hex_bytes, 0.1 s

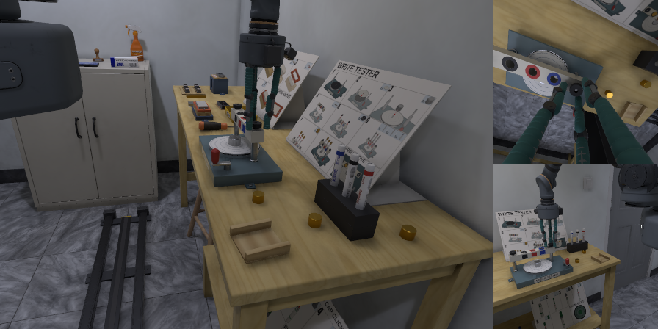R 36 214 714, 0 100 0, 98 0 -19, 37. Base. Camera 348, 2 42 91, 100 -6 0

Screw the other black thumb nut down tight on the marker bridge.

8078047F77FC7FE553B6C800800800
